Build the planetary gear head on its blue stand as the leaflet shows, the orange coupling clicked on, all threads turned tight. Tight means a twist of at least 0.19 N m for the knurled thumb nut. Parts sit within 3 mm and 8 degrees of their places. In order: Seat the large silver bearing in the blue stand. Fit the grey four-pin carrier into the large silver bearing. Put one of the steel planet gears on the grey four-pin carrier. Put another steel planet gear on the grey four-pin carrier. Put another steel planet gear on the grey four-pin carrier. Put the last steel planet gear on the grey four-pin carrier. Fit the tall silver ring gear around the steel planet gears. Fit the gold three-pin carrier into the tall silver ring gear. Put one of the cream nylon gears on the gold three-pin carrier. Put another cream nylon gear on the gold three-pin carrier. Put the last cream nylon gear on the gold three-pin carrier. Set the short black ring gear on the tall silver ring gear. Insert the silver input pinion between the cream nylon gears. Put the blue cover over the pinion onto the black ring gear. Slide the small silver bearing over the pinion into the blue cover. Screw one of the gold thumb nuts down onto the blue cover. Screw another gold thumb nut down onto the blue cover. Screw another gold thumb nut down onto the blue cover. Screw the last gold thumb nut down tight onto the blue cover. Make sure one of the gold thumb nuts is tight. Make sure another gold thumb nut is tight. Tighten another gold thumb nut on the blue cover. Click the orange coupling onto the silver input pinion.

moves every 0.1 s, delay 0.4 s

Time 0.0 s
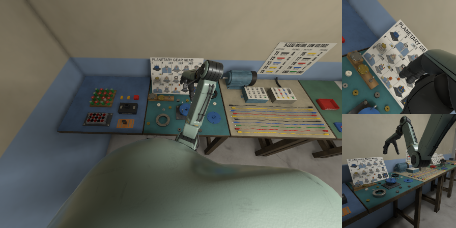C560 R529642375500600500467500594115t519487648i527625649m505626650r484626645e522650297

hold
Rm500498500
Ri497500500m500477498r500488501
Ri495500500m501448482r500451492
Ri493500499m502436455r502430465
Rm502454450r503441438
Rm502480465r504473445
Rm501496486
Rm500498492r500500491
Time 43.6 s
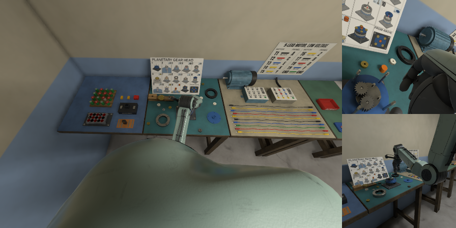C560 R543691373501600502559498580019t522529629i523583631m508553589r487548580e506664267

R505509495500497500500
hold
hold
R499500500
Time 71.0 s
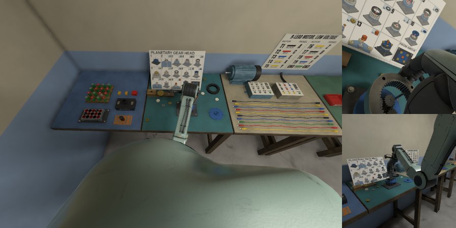C560 R536677385500600500537500593101t520497649i531618650m507617650r486552567e510660281

hold
hold
hold
R500496499
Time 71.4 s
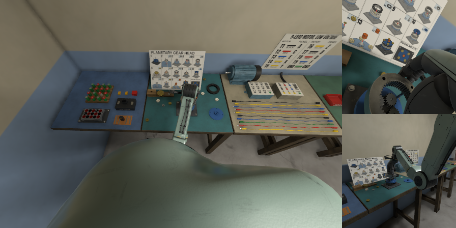C560 R536678385500600500538500593101t520497649i531618650m508617650r486552567e509660280

hold
R500496499
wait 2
R500502499
R500509499
R500515499
R500519499
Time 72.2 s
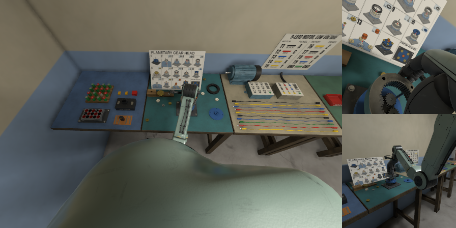C560 R536678384500600500538500593101t520497649i531618650m508617650r486552567e509660280

R500517499
R499511499
R499505499
hold
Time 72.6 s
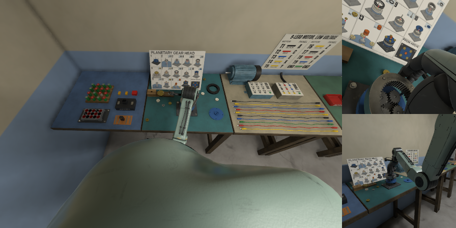C560 R536685384500600500538500593101t520497649i531618650m508617650r486552567e509661278

hold
hold
R500500499t500521501i499489501m500489500
Rt501500500i500499500m500499500
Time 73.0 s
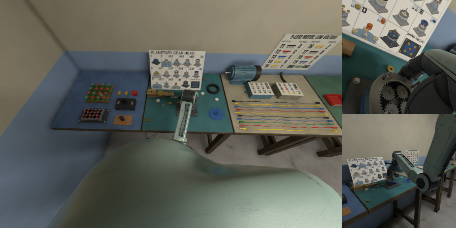C560 R536689384500600500538500593101t520497649i531618650m508617650r486552567e508661276

R500499499t500499500i500501500m500501500
hold
Rt500501500i500500501m500501500
Rt500500501i500501500m500501500
Rt500496500i500503500m500505500r500500501
